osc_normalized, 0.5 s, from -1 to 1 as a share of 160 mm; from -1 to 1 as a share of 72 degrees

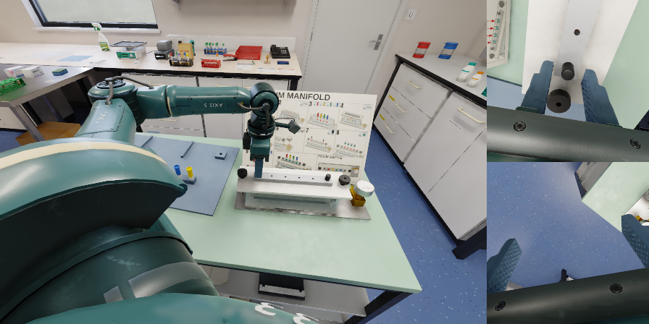R 397 -126 442, 0 0 -100, 0 100 0, 110. L 413 352 124, 0 0 -100, -74 -67 0, 33. Base. Head 47 40. Camera 87 63 515, 52 56 -64, 74 -68 0

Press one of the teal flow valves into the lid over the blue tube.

[0.000, 0.000, 0.000, 0.000, 0.000, 0.000, -1.00, -0.385, 0.450, 0.102, 0.000, -0.002, -0.011, 0.41, 0.000, 0.000, 0.000, 0.000, 0.000]
